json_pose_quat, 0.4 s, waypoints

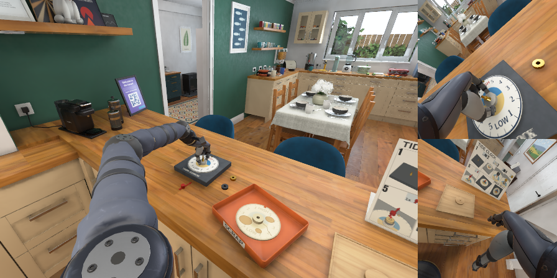R 368 -50 244, 0 0 -100, 100 0 0, 96, tips 15 -12 123, 21 106 124, 4 106 125, -13 107 122, -28 104 102. L 451 768 47, 2 0 -100, -95 -32 -2, 19, tips 14 -22 124, 15 -68 125, 6 -45 63, -10 -43 56, -22 -41 51. Camera 95 80 549, 44 78 -45, 87 -49 0
{"right": {"position": [0.368, -0.050, 0.244], "rotation": [0.000, -0.707, -0.707, 0.000], "gripper": 0.096, "thumb": [0.015, -0.012, 0.123], "index": [0.021, 0.106, 0.124], "middle": [0.004, 0.106, 0.125], "ring": [-0.013, 0.107, 0.122], "little": [-0.028, 0.104, 0.102]}, "left": {"position": [0.451, 0.768, 0.047], "rotation": [0.005, -0.813, 0.582, -0.011], "gripper": 0.019, "thumb": [0.014, -0.022, 0.124], "index": [0.015, -0.068, 0.125], "middle": [0.006, -0.045, 0.063], "ring": [-0.010, -0.043, 0.056], "little": [-0.022, -0.041, 0.051]}}

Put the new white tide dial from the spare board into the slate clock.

{"right": {"position": [0.368, -0.050, 0.243]}, "left": {"position": [0.451, 0.768, 0.046], "rotation": [0.005, -0.813, 0.583, -0.010], "gripper": 0.020, "thumb": [0.014, -0.021, 0.124], "index": [0.015, -0.069, 0.125], "little": [-0.021, -0.041, 0.052]}}
